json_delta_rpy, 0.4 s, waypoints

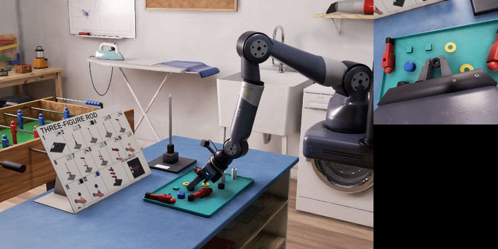R 507 303 764, 69 14 -71, 19 -98 0, 23. Base. Camera -308 1640 1407, 51 -82 -26, -85 -53 0

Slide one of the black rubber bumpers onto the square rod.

{"arm": {"position": {"x": -0.2, "y": -0.6, "z": 3.6}, "rotation": {"roll": 0.1, "pitch": -0.1, "yaw": 0.0}, "grip": 0.20}, "base": {"forward": -0.1, "left": 0.0, "turn_left": 0.0}}
